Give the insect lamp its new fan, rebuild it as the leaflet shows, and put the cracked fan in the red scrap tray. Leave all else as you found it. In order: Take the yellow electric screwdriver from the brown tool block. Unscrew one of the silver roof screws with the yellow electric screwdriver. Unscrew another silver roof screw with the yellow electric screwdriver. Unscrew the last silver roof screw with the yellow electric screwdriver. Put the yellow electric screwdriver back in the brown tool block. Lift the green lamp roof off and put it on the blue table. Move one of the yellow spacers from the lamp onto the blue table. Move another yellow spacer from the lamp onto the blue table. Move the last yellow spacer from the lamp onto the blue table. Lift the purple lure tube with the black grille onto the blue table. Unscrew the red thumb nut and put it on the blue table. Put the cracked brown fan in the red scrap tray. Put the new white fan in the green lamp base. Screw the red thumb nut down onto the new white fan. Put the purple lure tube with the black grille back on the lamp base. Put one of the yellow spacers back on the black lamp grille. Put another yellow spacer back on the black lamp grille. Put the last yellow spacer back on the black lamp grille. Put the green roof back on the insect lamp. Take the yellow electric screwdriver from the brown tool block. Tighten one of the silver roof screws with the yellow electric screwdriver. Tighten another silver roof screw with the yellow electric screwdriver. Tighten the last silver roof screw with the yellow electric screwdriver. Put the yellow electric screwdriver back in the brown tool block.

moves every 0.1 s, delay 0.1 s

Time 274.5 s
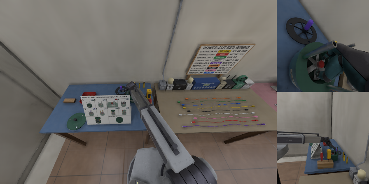C549 R486702420518598492488511599021t515519622i515576623m507535582r492531575l483530567e493645374

Rm500501503r500500502l500501502
Rm500501502
hold
Rl500501502
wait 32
R501500500500497500500
R500500499500479500500
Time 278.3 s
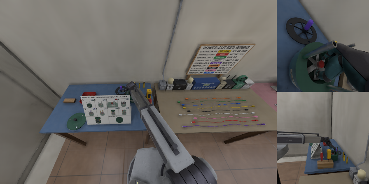C549 R486702420518598492488511599022t515519622i515576623m506536586r491531579l482532570e493645374

R500500499500459500500
R501500499500449500500
R502500499500448501500
R502500499499448501500
R501500499499447501500
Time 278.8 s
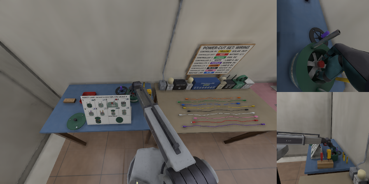C549 R486702419520598506428511568022t515519622i515576623m506536586r491531579l482532570e505645377

R501500499499447501500
R502500500499447501500
R502500500499447501500
R502500500499447501500
R502500500498447501500
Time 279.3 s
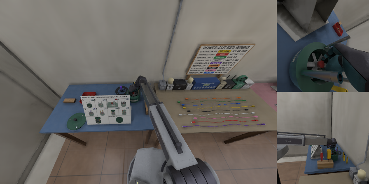C549 R486702419507598520403511479022t515519622i515576623m506536586r491531579l482532570e513645395

R502500501498447500500
R502501501499448500500
R502500501499451500500t500502500i500491500
R501500500499469499500t500506500i501488499
Ri501489499
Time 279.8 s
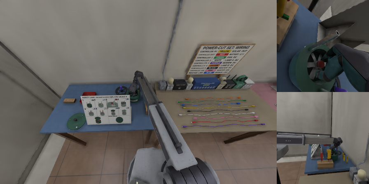C549 R486702419487598517461511409021t515520622i515574623m506536586r491531579l482532570e505645413

R501500500499498499500t500505500
Rt500505499i500503500
Rt500505499
Rt500505500
R500500500i500503500
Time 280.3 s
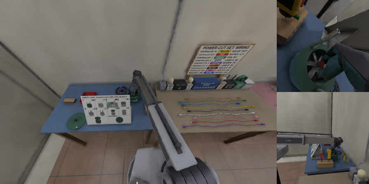C549 R486702419487598515470510405009t515528622i516567623m506536586r491531579l482532570e503645415

Rt500501499i500501500
Rt500506498i500495500m500499498r500499497l500500499
Rt501510496i501490498m500498496r500499496l501499496
Rt501511496i501490498m500498496r500499496l502499496
R501500499500503500500t501512496i501491498m500498496r500499496l502500496
R500500499500521500500t500512497m500498496r500499496l501500496
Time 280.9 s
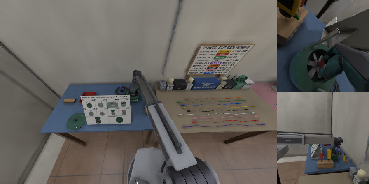C549 R486702419487598515470510405005t516530621i516565622m506535583r492530575l483531567e503645415

R500500499500541500500m500499496r500499496l501499496
R499500499501551501500m500499496r500499496l501499496
R499500499501553501500t502512496m500499496r500499496l501500496
R499500500501553501500m500499496r500499496
R499501500501553500500m501499496r500499496l500500498
